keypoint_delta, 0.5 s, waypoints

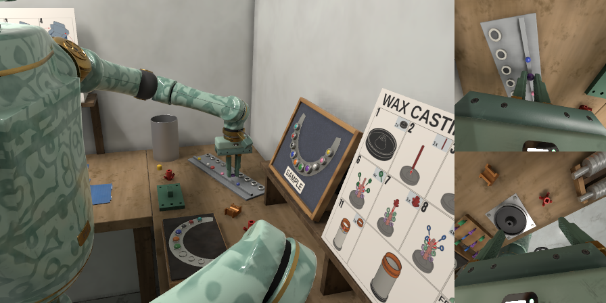R 35 432 253, 0 100 0, -6 0 -100, 110. L 22 526 1059, -1 100 -1, -97 -1 -24, 15. Base. Camera 1394, 0 39 92, 100 -1 0

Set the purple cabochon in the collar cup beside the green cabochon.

R500500500 L492481472504500501496500499 B500500500
